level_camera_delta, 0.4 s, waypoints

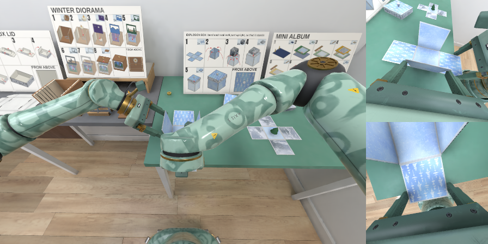R -2 410 168, 1 97 26, 100 0 -2, 96. L -76 346 297, 76 65 -1, -1 0 -100, 96. Base. Head 0 49. Camera 1262, 0 75 66, 100 0 0

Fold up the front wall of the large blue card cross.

R500493501500501500490 L499501500500500500488 B500500500 E499500
